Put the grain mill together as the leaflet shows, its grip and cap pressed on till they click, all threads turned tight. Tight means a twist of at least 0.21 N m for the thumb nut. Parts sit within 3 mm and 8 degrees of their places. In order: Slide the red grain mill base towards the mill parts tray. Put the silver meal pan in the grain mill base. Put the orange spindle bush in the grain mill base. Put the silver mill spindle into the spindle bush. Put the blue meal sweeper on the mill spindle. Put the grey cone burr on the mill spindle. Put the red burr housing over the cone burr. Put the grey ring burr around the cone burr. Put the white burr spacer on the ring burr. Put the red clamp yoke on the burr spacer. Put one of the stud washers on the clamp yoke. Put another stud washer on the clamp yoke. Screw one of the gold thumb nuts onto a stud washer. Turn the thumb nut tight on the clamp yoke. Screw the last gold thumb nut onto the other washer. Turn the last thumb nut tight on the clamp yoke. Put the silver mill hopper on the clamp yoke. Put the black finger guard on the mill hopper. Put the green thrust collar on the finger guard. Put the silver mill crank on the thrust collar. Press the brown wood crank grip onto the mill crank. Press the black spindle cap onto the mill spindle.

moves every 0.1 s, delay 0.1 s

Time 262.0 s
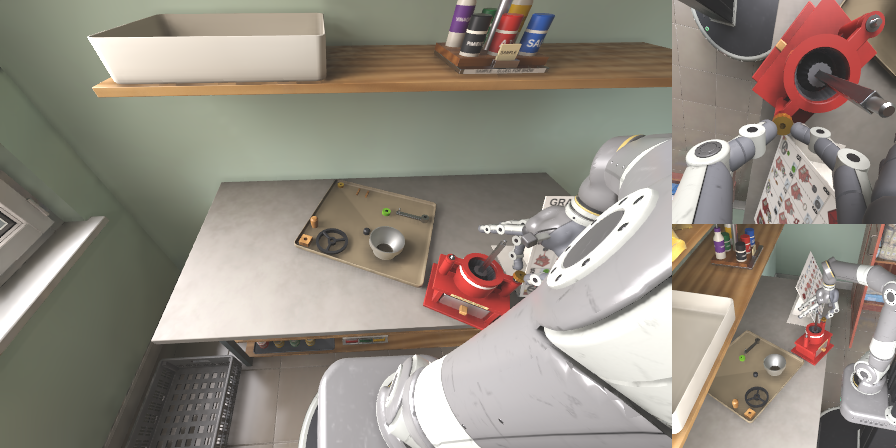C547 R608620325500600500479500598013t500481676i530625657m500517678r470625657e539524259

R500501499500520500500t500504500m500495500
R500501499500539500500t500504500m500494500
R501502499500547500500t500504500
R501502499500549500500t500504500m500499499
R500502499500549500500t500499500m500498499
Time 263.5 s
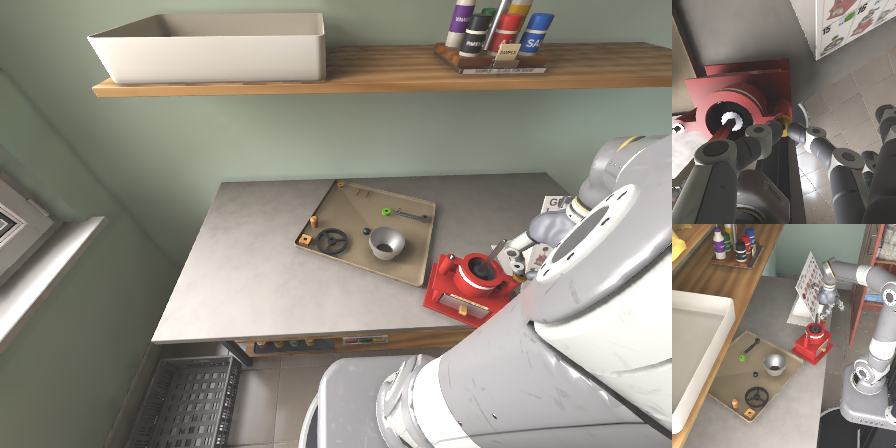C547 R609620324501600500578499438004t500487675i530607670m500514678r470607670e538524260

R497502500500549501500i500492505r500492505
R497502500500548501500i500494503r500493504
R497502501501548501500
R497502501501549501500
R498502502500549501500i500497501
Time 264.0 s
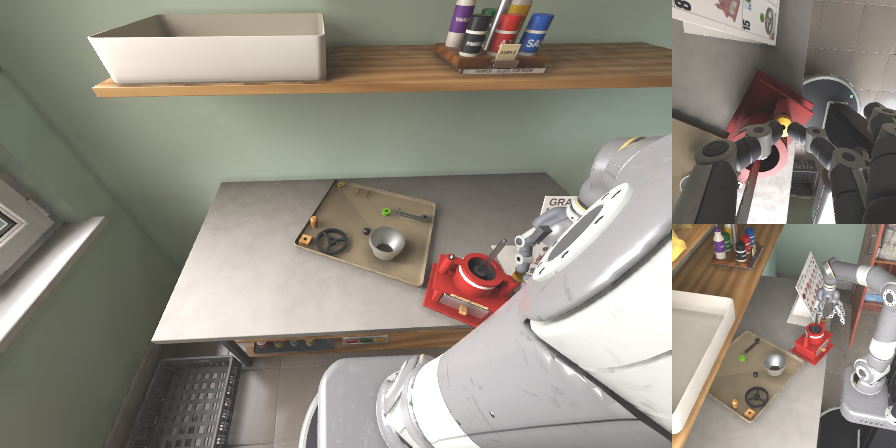C547 R609620324501600500497500400004t500486675i530598675m500514678r470597676e537524261

R498502502500548501500
R498502502501548500500
R499502503501545500500t500520490
R499501503501528500500t500515493i500507496m500473487r500507496
R500499503501506500500t500503498i500517491m500489495r500519488
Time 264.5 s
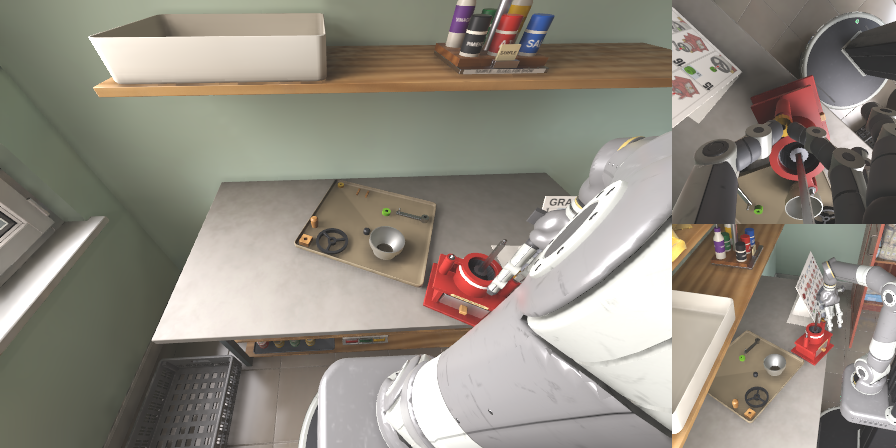C547 R608620324500600500421500438004t500487675i530595676m500514678r470597676e537524261

R500498503501481500500t500495500i500522487m500502499r500520487
R499497502501461500500t500494501i500522485m500503500r500516489
R500497501500452500500t500493501i500514489m500503499r500513490
R500498500500451500500t500496501i500509493
R500500500500452500500m500501500
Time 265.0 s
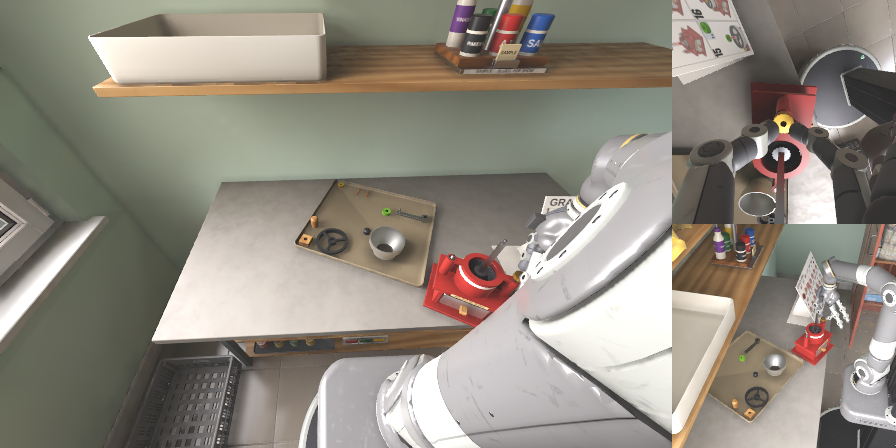C547 R608619324500600500467500406012t500481676i530622659m500517678r470621660e537524261

R500500500500452500500
R500500500500452500500
R501500500500452500500
R500500500500452500500
R500500500500453500500
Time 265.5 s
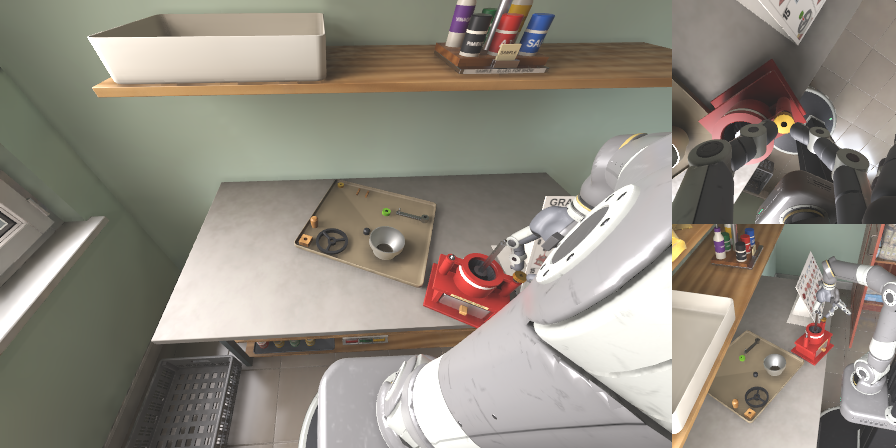C547 R608619324500600500556500417014t500481676i530625657m500517678r470624657e538524260

R500500500500453500500
R500500500500452500500
R500500500500452500500
R500500500500452500500
R500500500500453500500
